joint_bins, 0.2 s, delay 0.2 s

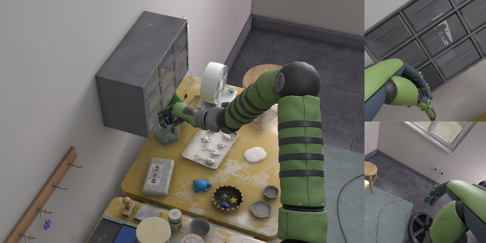R joints -37 32 1 79 -46 57 53, 649 55 582, 0 0 -100, 100 0 0, 118, tips 15 -28 141, 23 110 144, 6 110 144. L joints 5 43 -51 107 66 -40 -17, 448 799 277, -2 53 -85, 3 -85 -53, 16, tips 15 -25 147, 23 -57 144, 6 -54 143. Torso joints 436. Camera -597 139 1563, 60 35 -72, 48 -88 -3

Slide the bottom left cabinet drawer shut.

128 128 128 128 128 128 128 255 128 128 128 128 128 128 128 128 128 128 128 128 128 128 128 128 41 128 128 128 128 128 128 128 125 129 128
